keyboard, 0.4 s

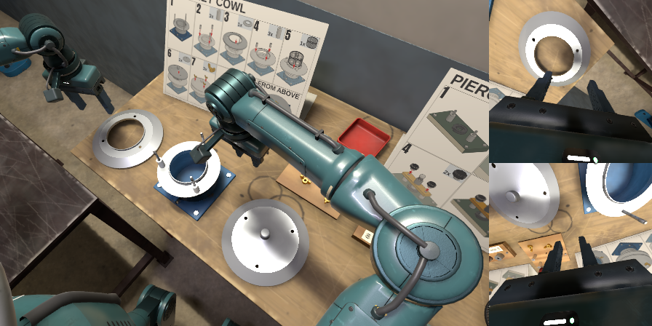R -20 540 320, 8 99 10, -80 0 61, 32. L -406 572 496, 0 100 0, -98 0 21, 68. Base. Camera 690, -5 87 49, 100 5 0

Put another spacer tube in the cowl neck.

R> d73 f44 w27 k3 j2
